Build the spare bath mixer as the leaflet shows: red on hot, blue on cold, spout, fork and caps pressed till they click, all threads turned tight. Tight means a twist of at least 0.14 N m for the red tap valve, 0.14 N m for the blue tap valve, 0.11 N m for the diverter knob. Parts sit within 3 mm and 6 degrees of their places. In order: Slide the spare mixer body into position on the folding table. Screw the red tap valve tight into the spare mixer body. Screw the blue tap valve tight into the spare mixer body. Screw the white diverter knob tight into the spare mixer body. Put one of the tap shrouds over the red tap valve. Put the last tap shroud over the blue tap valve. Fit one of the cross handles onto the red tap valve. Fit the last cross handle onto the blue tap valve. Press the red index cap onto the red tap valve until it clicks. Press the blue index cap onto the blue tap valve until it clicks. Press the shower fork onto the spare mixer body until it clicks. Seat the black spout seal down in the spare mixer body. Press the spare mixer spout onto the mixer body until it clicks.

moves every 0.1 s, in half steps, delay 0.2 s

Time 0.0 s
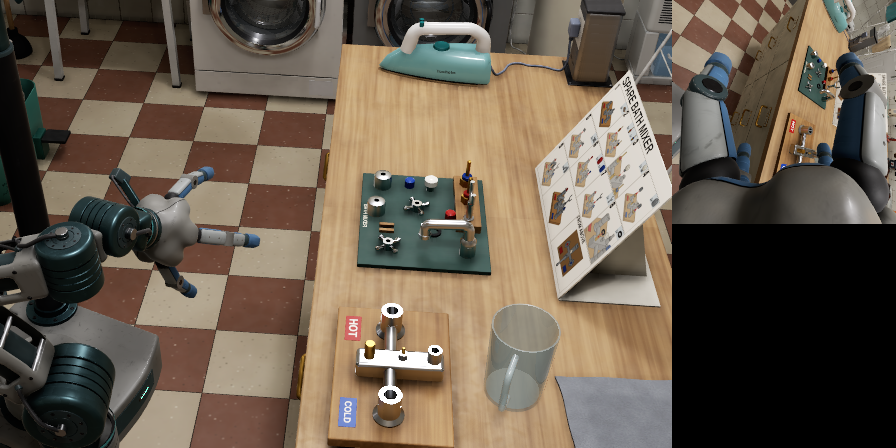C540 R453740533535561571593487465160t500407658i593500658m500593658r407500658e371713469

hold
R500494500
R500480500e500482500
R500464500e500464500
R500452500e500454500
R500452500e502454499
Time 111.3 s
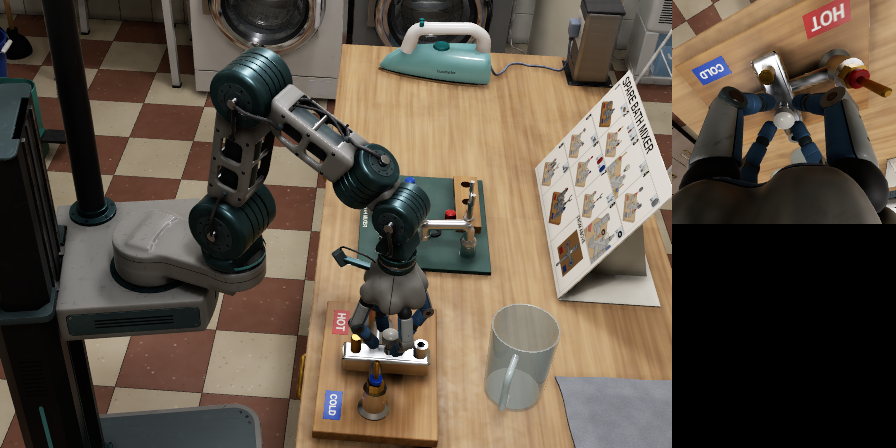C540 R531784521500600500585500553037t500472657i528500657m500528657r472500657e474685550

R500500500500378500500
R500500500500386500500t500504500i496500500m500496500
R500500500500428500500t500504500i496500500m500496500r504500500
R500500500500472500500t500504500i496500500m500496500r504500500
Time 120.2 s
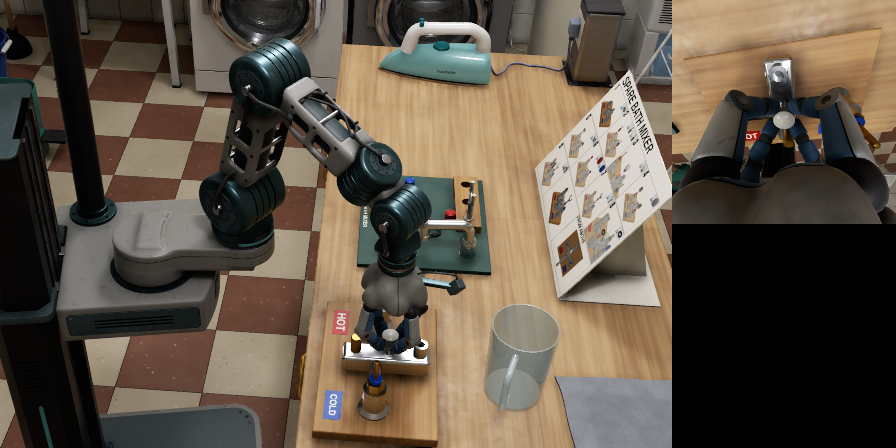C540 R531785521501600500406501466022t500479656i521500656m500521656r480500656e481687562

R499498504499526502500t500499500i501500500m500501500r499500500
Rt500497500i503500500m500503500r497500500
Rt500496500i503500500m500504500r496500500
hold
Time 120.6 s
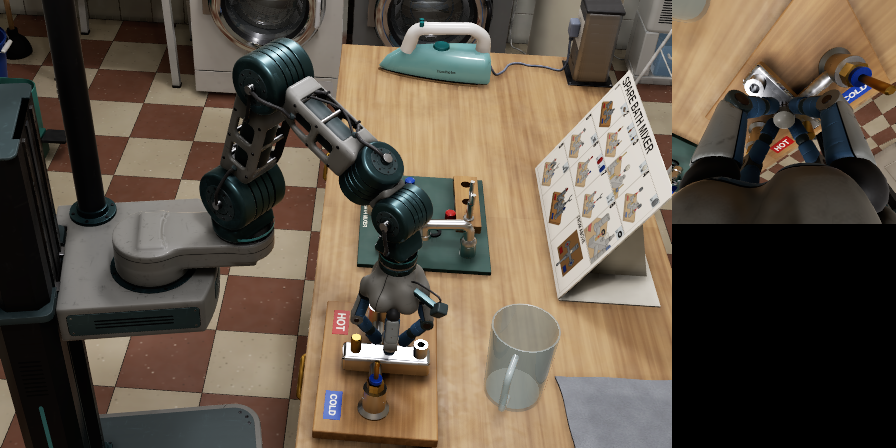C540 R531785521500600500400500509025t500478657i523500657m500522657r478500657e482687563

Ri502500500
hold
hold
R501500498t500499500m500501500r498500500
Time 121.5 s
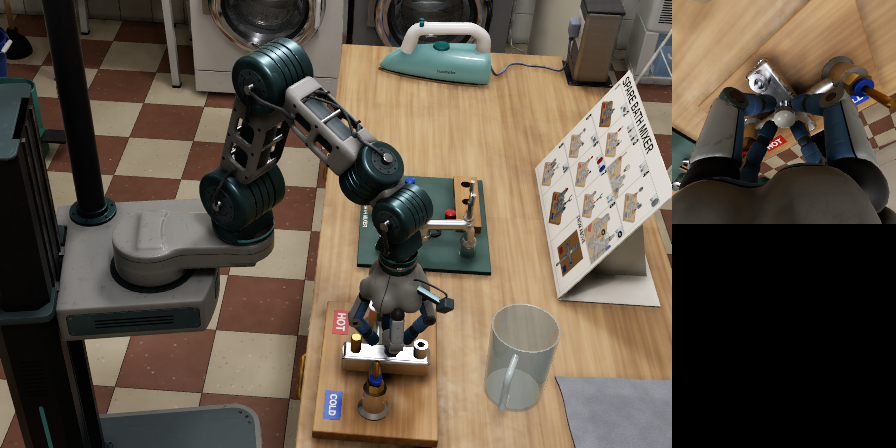C540 R531785521500600500403500474036t500472658i527500657m500527657r473500657e482687562

R500500500500378500500
R500500500502378501500
R500500500502378501500
R500500500500378500500
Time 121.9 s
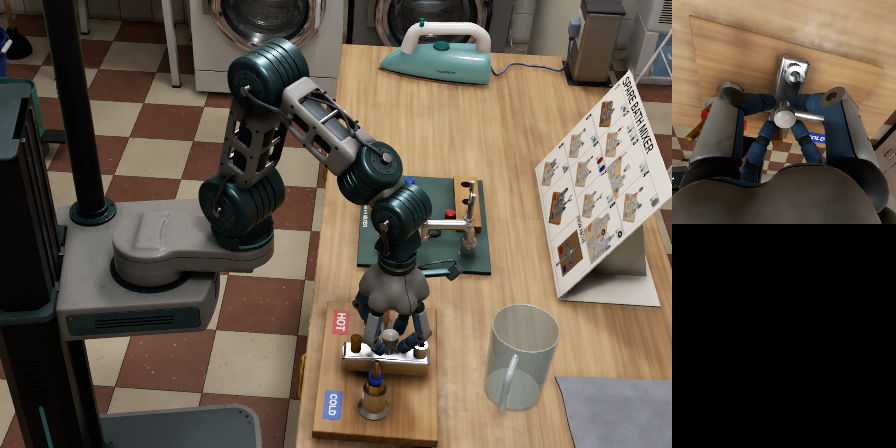C540 R531785521500600500459500409036t500472658i528500657m500528658r472500657e480686560

R500500500500378500500
R501500498500378500500
R501500498502378501500
R500500500502378501500
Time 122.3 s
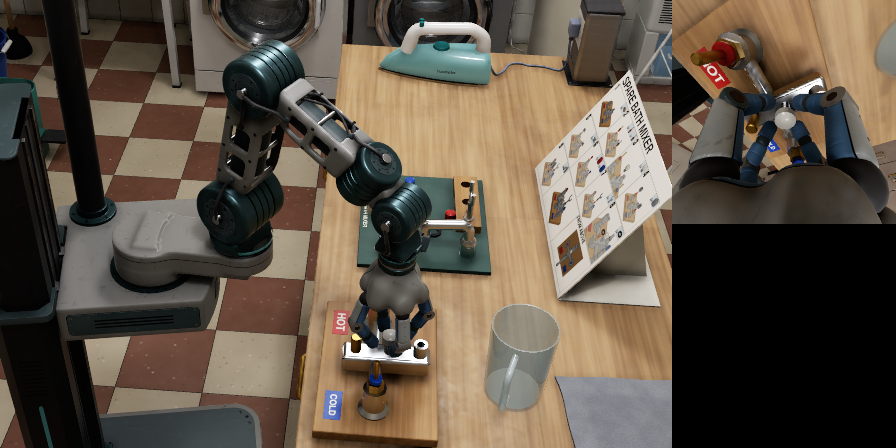C540 R531785521500600499546499411036t500472658i528500657m500528658r472500657e478686558

R500500500500378500500
R500500500500378500500
R500500500500378500500
R500500500500378500500
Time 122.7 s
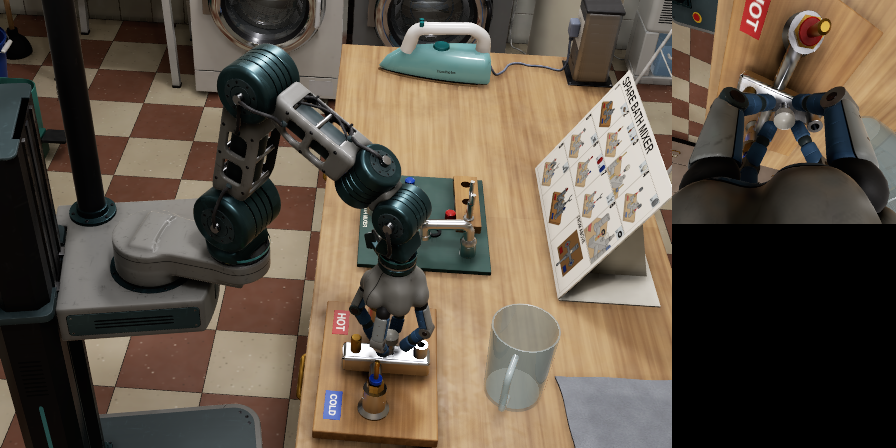C540 R531785521500600500598500480036t500472658i528500657m500528658r472500657e477685554

R500500500500378500500
R500500500500378500500
R500500500500378500500
R500500500500380500500t500506500i496500501m500495500r505500500
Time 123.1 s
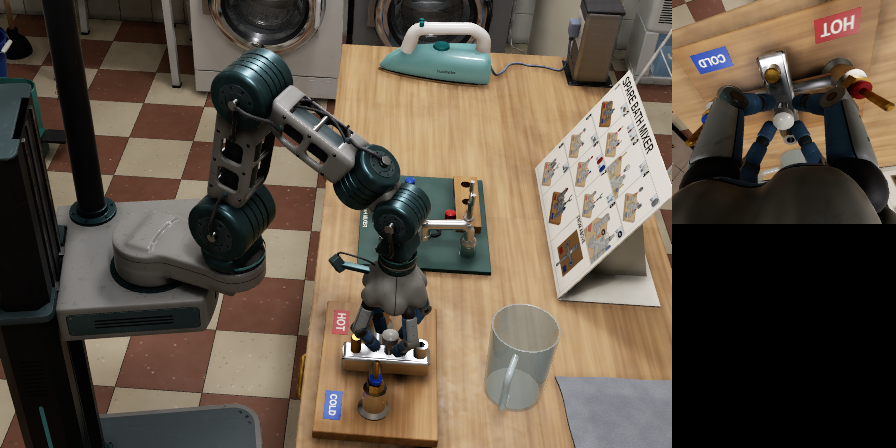C540 R531785521500600500577500564036t500472658i528500657m500528658r472500657e474685550

R498500499500380500500
R500500500500386500500t500506500i496500500m500495500r505500500
R500498500500426500500t500506500i494500500m500494500r505500500
Rt500501500i494500500m500495500r501500500
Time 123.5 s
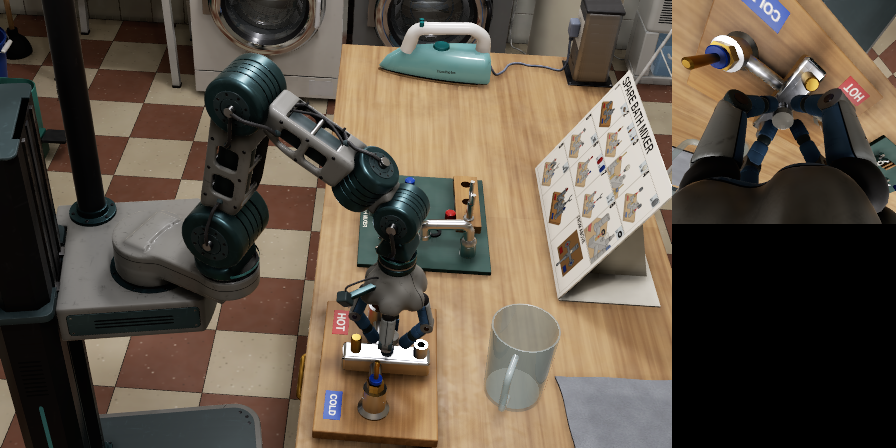C540 R531785521500600500500500600027t500477658i525500658m500523658r476500658e472685546

Rt500500499m500499500
Rt500504498i499500499m500497499r503500499
R500502500500508500500t500509496i493500496m500491496r510500496
R500500500500548500500t500512496i488500494m500486494r514500494
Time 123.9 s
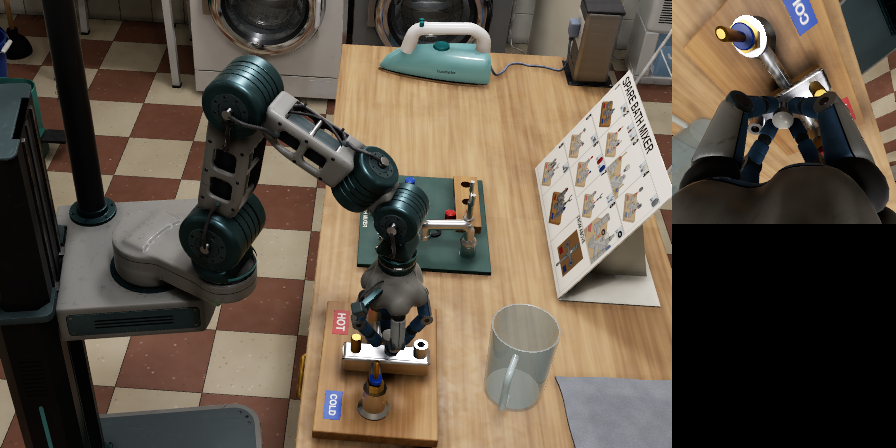C540 R531785521500600500488500599025t500477658i521500658m500522658r476500658e472685545

R500500500500590500500t500512496i487500494m500485493r515500494
R501500502500612500500t500512495i487500494m500484492r515500493
R502500501500618500500t500513494i485500493m500482491r517500492
R502500501500618500500t500514493i483500491m500481490r519500490
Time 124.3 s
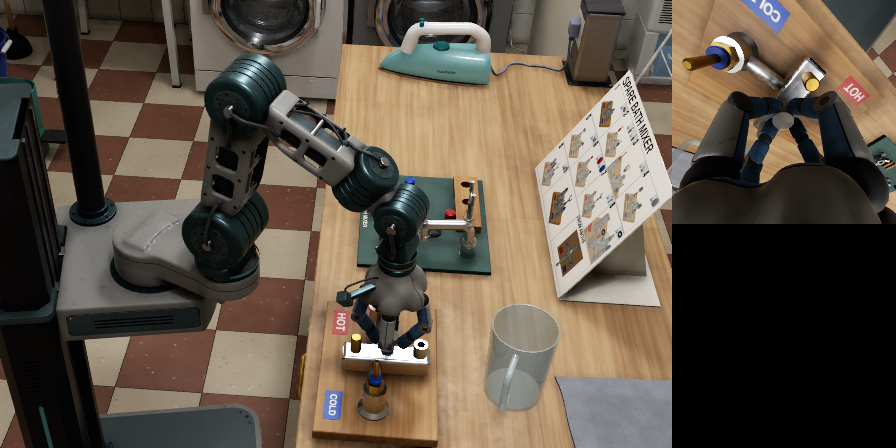C540 R531785521500600500541500591022t500479658i520500657m500521658r478500658e473685548

R502500501500618500500m500480489
R502500501500616500500
R502500501500616500500m500480490
R501500498500618500500
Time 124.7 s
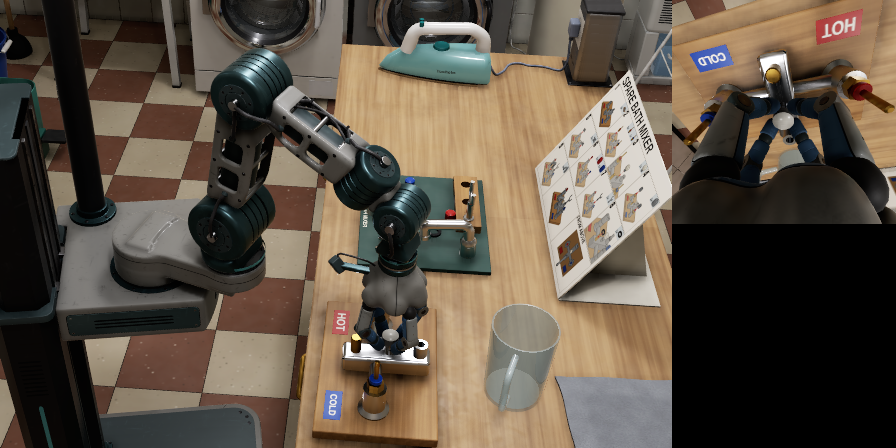C540 R531785521500600500596500528022t500480658i519500657m500520658r478500657e476685552

R501500498500618500500
R501500498500618500500
R501500498500616500500
R499500498500616500500
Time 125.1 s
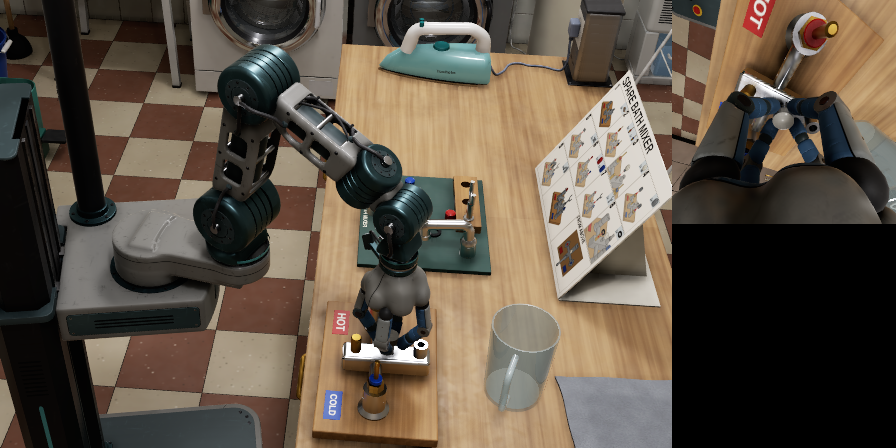C540 R532785521500600500584500446022t500480658i519500657m500520658r478500657e478686555

R498500499500618500500
R498500499500618500500
R498500499500618500500
R498500499500616500500
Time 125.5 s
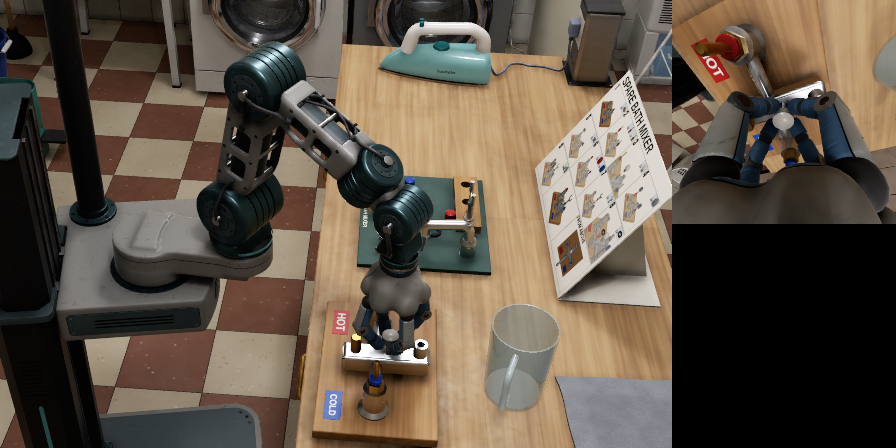C540 R532785521500600500514500401022t500480658i520500657m500520658r478500657e480686558

R498500499500616500500
R498500501500618500500
R498500501499612502500
R498500501499586502500
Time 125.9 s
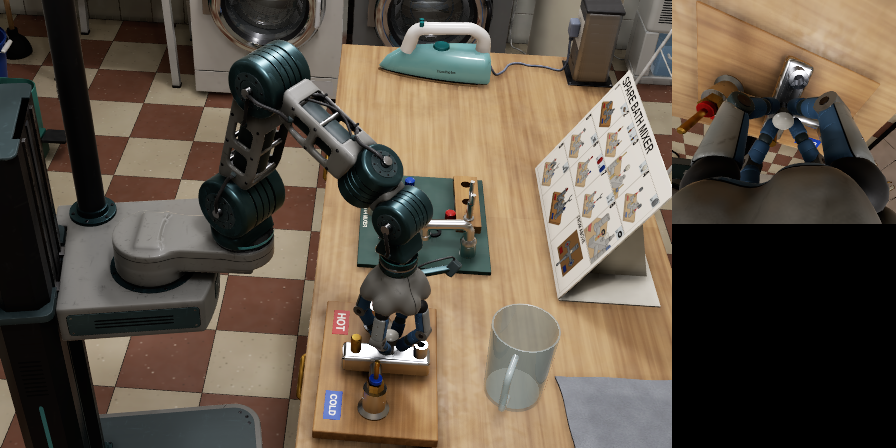C540 R532785521501600500434501425022t500480658i520500657m500520658r478500657e481687561

R498500501500558500500
R498500501500544500500
R498500501500538500500
R498500501500524500500
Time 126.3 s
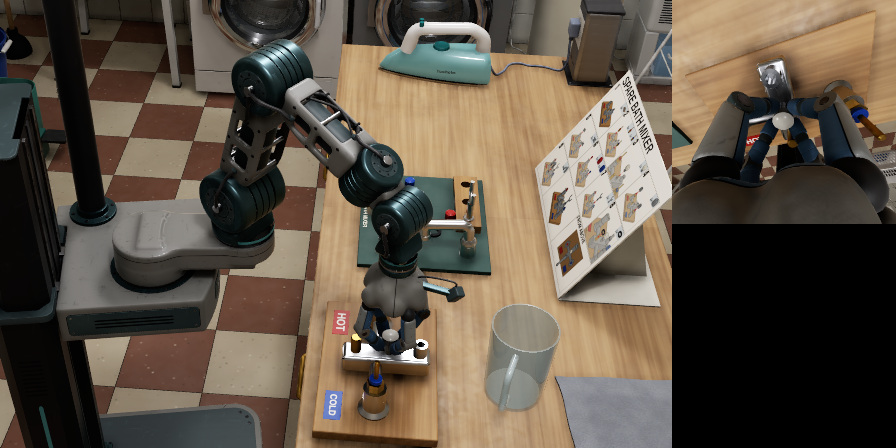C540 R532785521500600500406500466022t500479658i519500657m500520658r478500657e482687562

hold
hold
R498498501t500510496i487500494m499485493r514500494
Rt500504499i496500498m500495498r505500498
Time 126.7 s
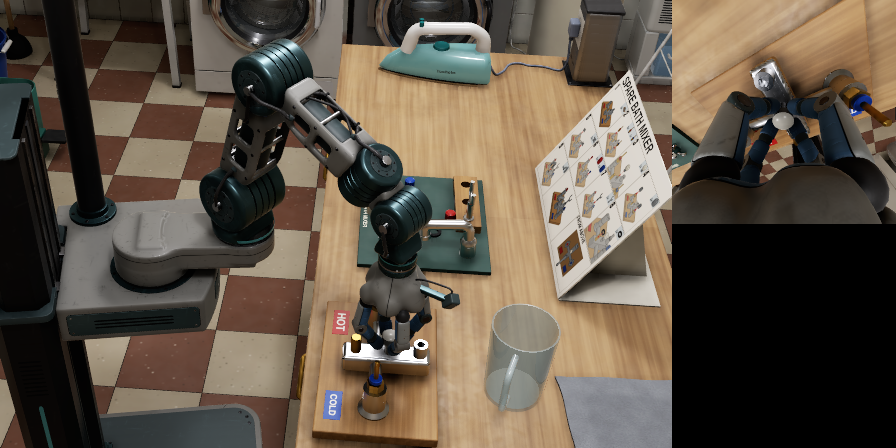C540 R532785521501600500403501476023t500479658i520500657m500521658r478500658e482687562

R498496501t500499500i501500500m500501500r499500500
Rt500497500i503500500m500503500r497500500
R499496502t500495499i505500499m500505499r495500499
R499492502t500499499i501500499m500501499r499500499
R500468508499496498500t500494499i507500500m500507500r493500500
R501444517496492493500t500491500i509500501m500509500r493500500
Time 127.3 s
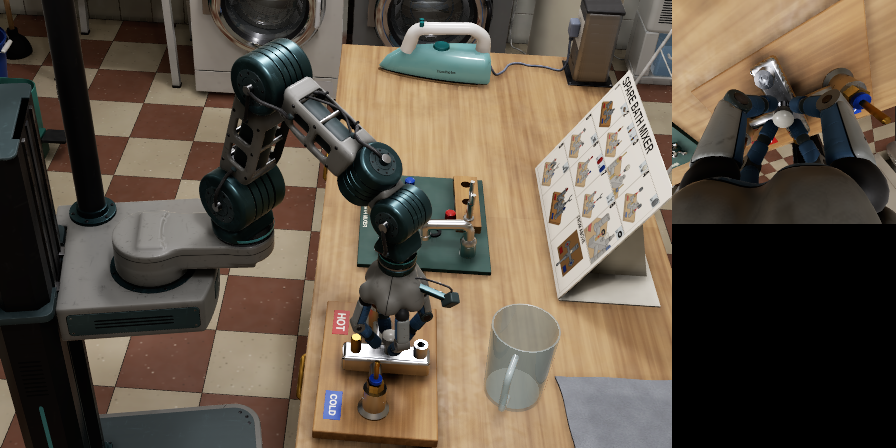C540 R531784521500600500403500476031t500475658i524500657m500524657r474500657e481687563

R501428540491482483500t500492500r493500500
R503430559485472473500
R507444573482462470500
R510462576482454470500i501500500
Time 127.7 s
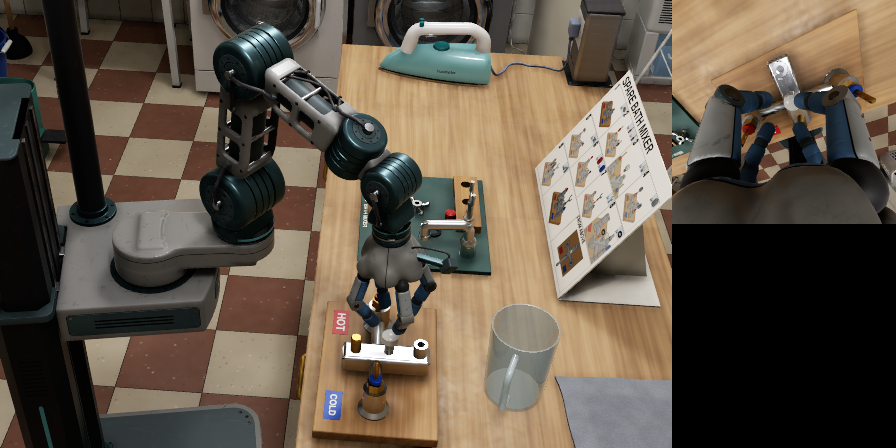C540 R532771528513599494407510464047t500466658i532500658m500533657r467500657e469684575

R515478575481448471500
R516490578481444473500e432518553
R521498584479438479500
R524500587477432485500
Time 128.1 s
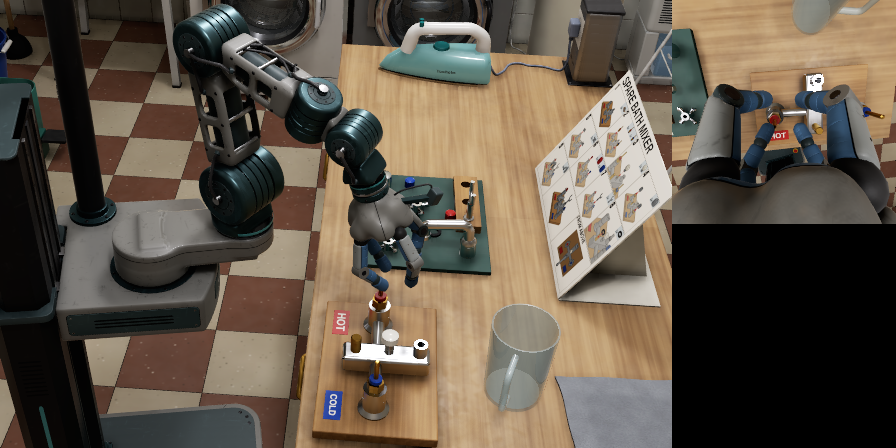C540 R535765545537592490430521431048t500466658i533500658m500533657r467500657e453687590

R525500591476428491500
R524500593474428496500
R520500592473426498500
R520500592471424498500
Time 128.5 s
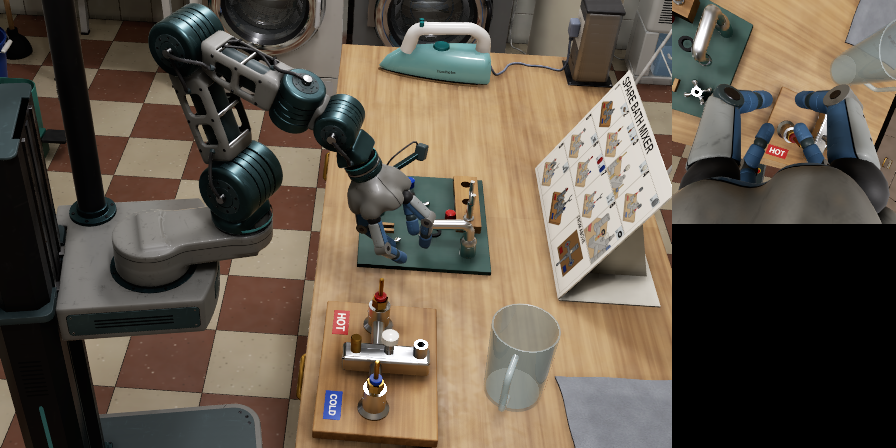C540 R540765564548588496476509404048t500466658i533500658m500533657r466500657e445689593

R515500590471426498500
R512500591471426498500
R508500590471426498500
R503500589472426496500
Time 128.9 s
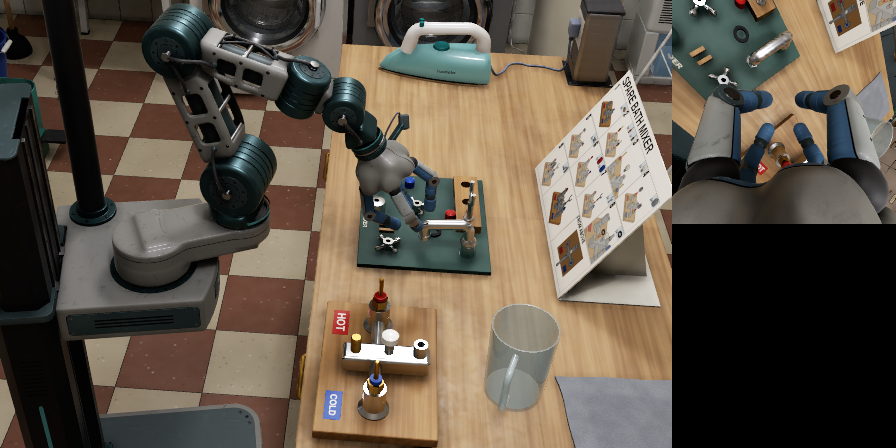C540 R543765584549587505530488405048t500466658i533500658m500533657r466500657e442688591

R496500589471426493500
R494500588471424493500
R490500589471424491500
R489500586471426491500
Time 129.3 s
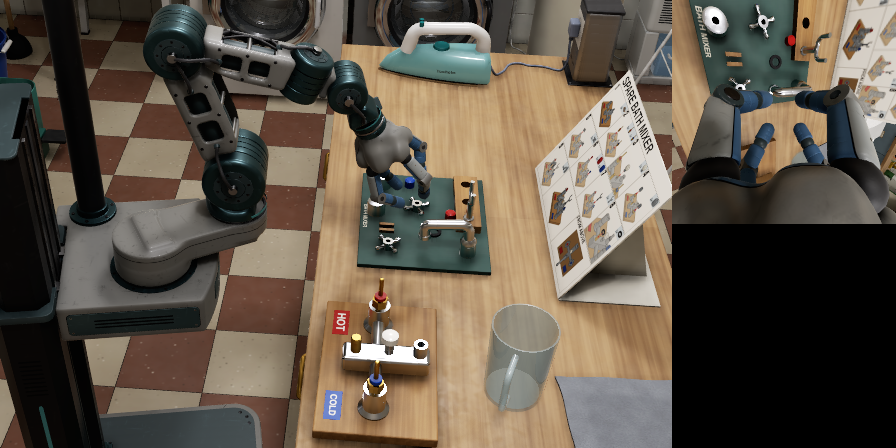C540 R542765603548587512573468440048t500466658i533500658m500533657r466500657e442688589

R486498588473428494500
R486500588471428500500
R487504584471432506500
R488506582471436512500
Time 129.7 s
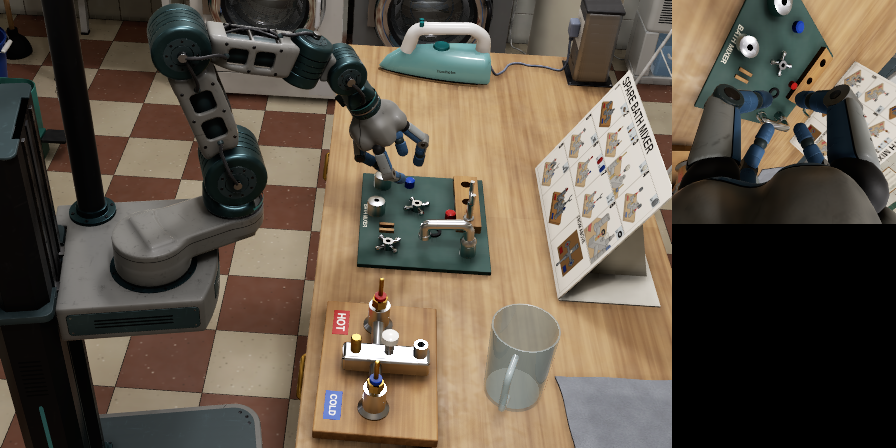C540 R539765622543588519590457493048t500466658i533500658m500533657r466500657e445686589

R492514577473442519500
R495526574474448524500
R497540572475454528500
R500552571477458529500
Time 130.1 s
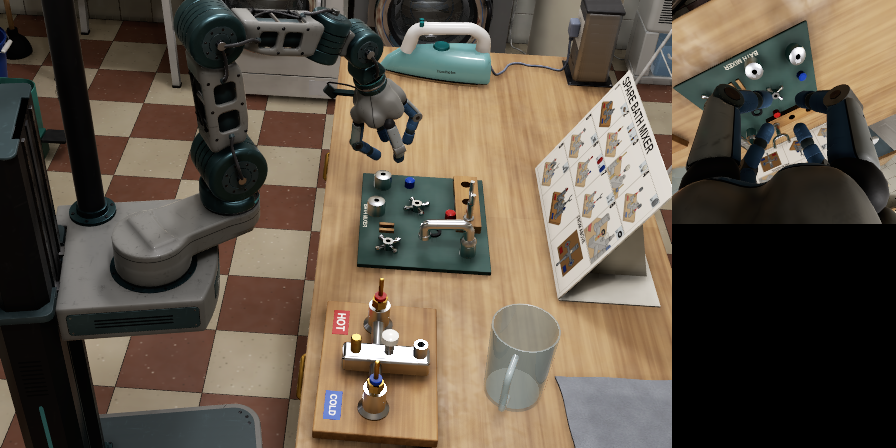C540 R537767637527595516588469535048t500466658i533500658m500533657r466500657e455684593

R502568561480468525500
R503578547483478522500
R502570530490486514500
R502554513496494505500
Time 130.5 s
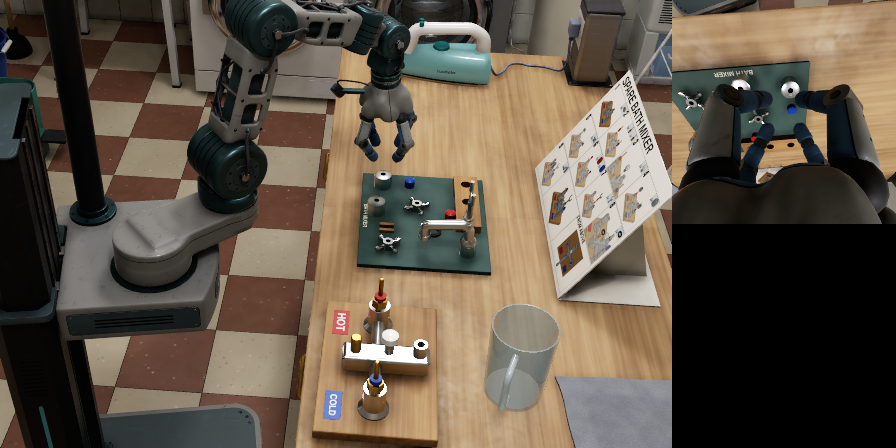C540 R536782651503600502577497563048t500466658i533500658m500533657r466500657e479689611

R499528502
hold
R500500500
hold
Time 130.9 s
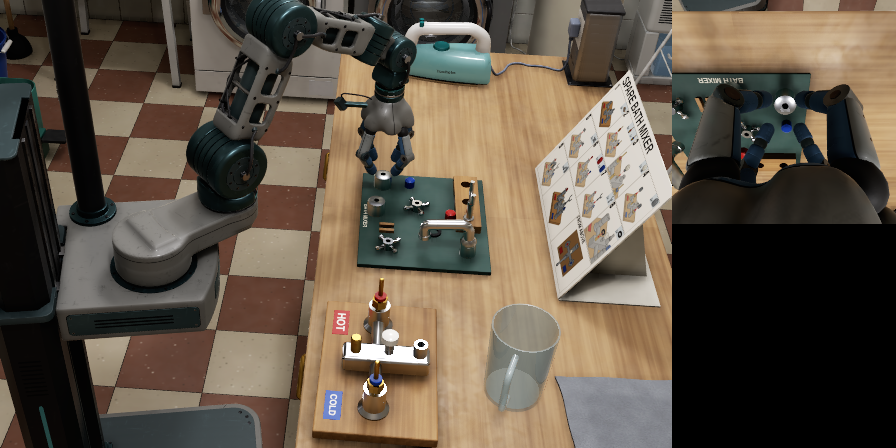C540 R536789653500600500575500566048t500466658i533500658m500533657r466500657e483691615

hold
R501516502
R501532502499500502500
R501540502
R500538500
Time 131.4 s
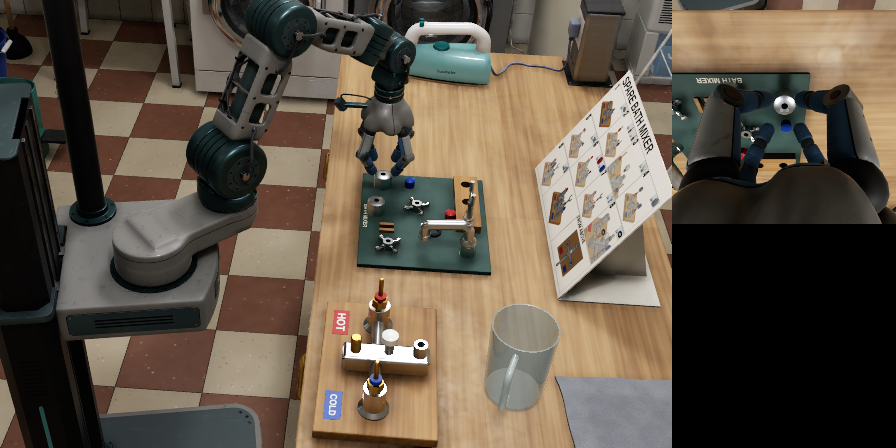C540 R536791653500600500576500565048t500466658i533500658m500533657r466500657e485692616

R498532499
R500524500
hold
R501504498
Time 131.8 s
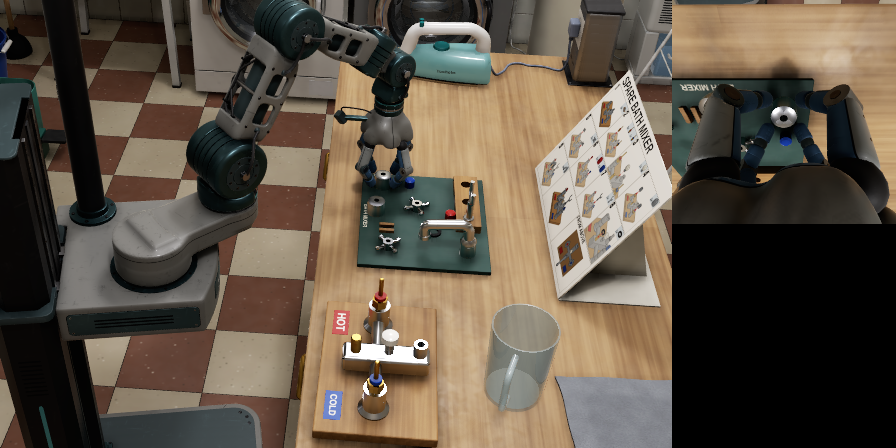C540 R536799653500600500576500566048t500466658i533500658m500533657r466500657e487694618

hold
Rt500505500i494500500m500495500r504500500
hold
Rt500505500i494500500m500495500r504500500
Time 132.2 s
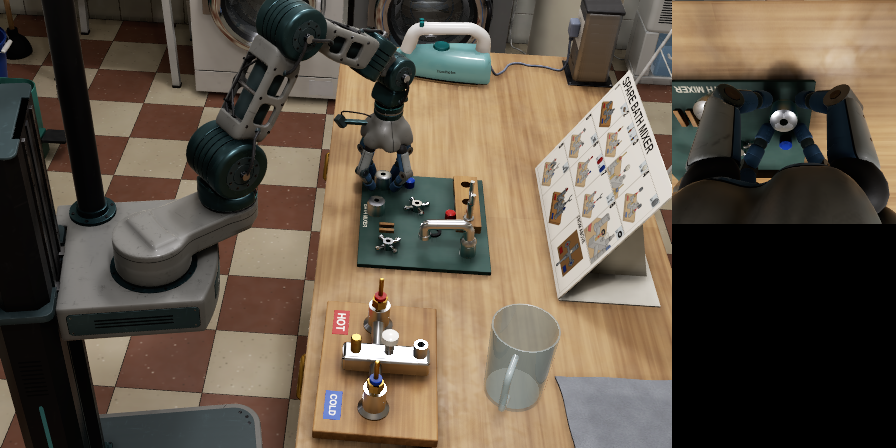C540 R536800653500600500576500566048t500466658i533500658m500533657r467500657e488695618

Rt500506500i494500500m500495500r504500500
Rt500505500i494500500m500495500r504500500
Rt500506500i494500500m500495500r504500500
Rt500502499i497500499m500498499r501500500
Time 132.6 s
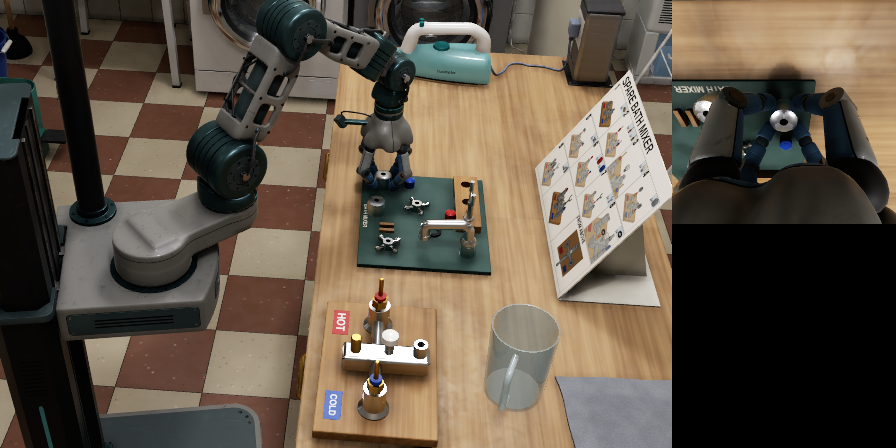C540 R536800653500600500576500566035t500473658i526500658m500527658r471500657e487695618

Rt500507497i489500495m500490496r509500497
Rt500512494i481500490m500481491r518500492
Rt500516492i476500487m500476488r523500489
hold
Rt500513494i480500490m500480490r518500491
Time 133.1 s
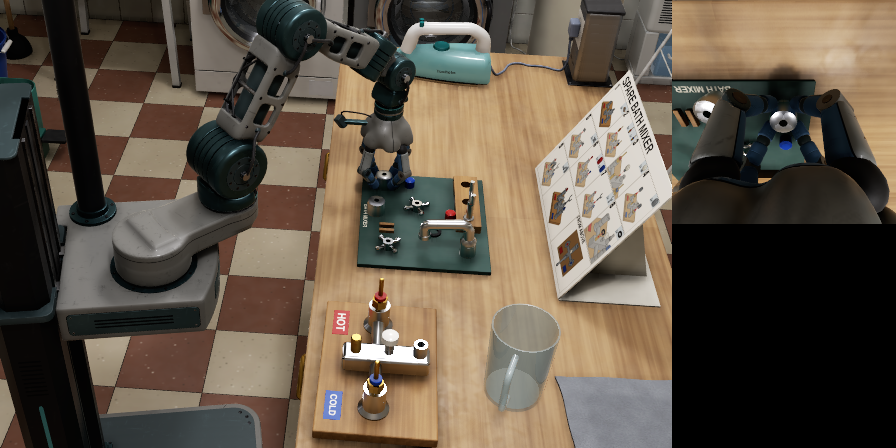C540 R536800653500600500576500566031t500475657i524500658m500526657r473500657e488695618

Rt500510495i484500492m500484492r515500493
Rt500510496
Rm500484493
R500484500501500498500
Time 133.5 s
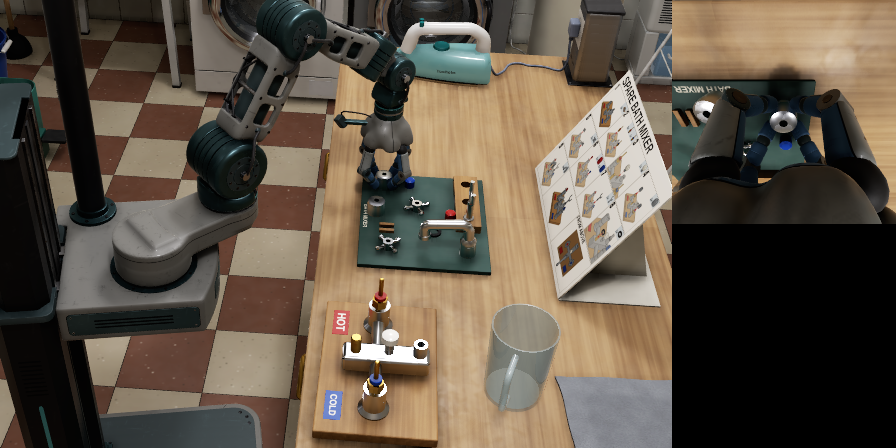C540 R536800653500600500576500566031t500475657i524500658m500526657r474500657e488695618

R499456498
R496428486502500492500
R496408472505500485500
R494400452506500475500t500512495i481500491m500482492r517500492
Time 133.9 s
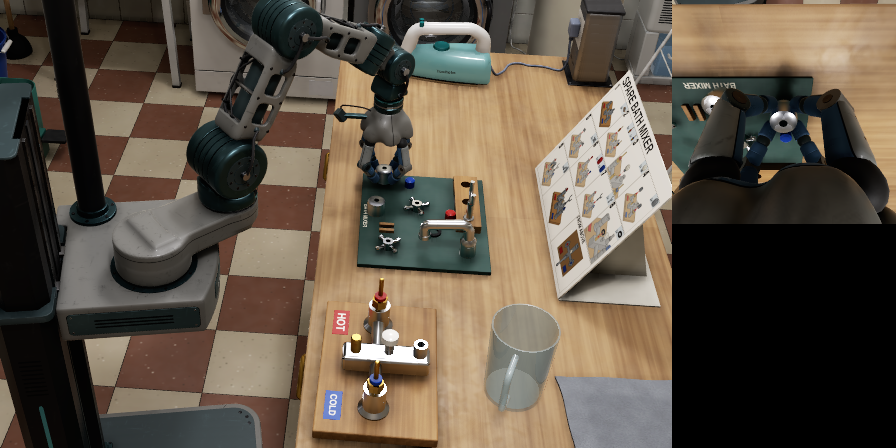C540 R536792652503600501576498565031t500475657i524500657m500526657r473500657e483691615

R492404435508500467500t500513494i479500490m500479490r519500491
R489414417510500461500t500515493i477500488m500477488r522500489
R491428403510500459500m500477489e373498409
R493442391509502463500
